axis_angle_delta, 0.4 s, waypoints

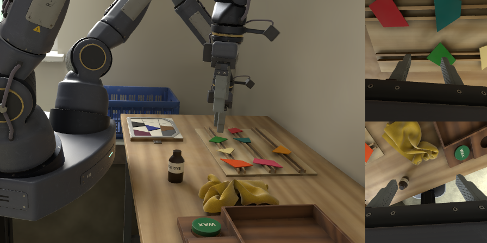R 445 -27 1046, 0 0 -100, 0 -100 0, 110. L 415 431 853, -1 0 -100, 25 -97 0, 56. Base. Camera 500 -893 1244, -15 95 -28, 98 17 7

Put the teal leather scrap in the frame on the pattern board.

right position: 0.0 0.0 0.0
left position: 9.6 -0.4 -0.9; rotation: -0.01 -0.03 1.00 13.9
base: 0.0 0.0 0.0
